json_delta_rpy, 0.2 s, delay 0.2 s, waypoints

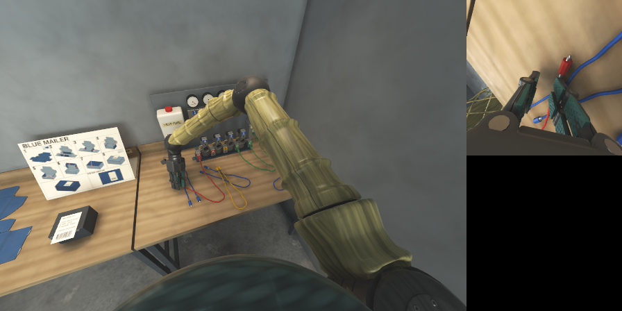R 718 104 35, -43 12 -90, 58 -73 -37, 29. Base. Head -17 44. Camera 129 -25 760, 69 -21 -69, -29 -96 0

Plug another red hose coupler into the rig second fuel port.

{"arm": {"position": {"x": -19.6, "y": 21.6, "z": 10.0}, "rotation": {"roll": 0.0, "pitch": 0.1, "yaw": 0.0}}, "base": {"forward": 0.1, "left": 0.0, "turn_left": 0.0}, "head": {"pan": 0.1, "tilt": 0.0}}
